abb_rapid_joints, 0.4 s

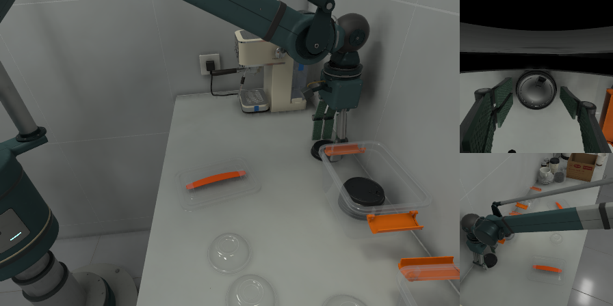R joints -46 53 118 0 90 1, 768 755 35, 0 0 -100, 71 -71 0, 100. Torso joints 188. Camera 994 86 499, -55 59 -59, 76 65 -6
MoveAbsJ [-45.7,52.8,118.0,-0.1,89.9,0.6], vmax, fine, tool0;
g_MoveTo 100.0;
Set_torso [187.9];

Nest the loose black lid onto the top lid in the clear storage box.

g_MoveTo 79.9;
